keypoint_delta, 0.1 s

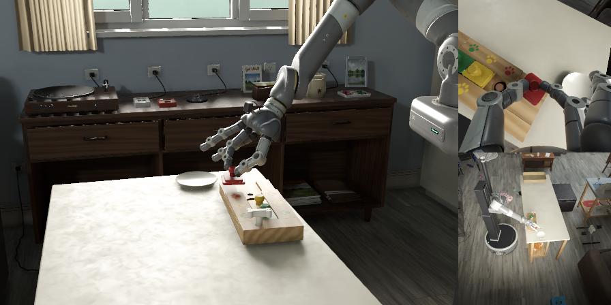R 18 469 1361, -56 74 -37, -64 -10 76, 20, tips 0 -23 176, 30 109 169, 0 20 178, -30 109 169. Base. Camera 563, 0 30 95, 100 0 0

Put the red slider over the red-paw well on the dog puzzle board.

R527507514501499502517502477t500504499i500500500m500494498r500500500 B500500500
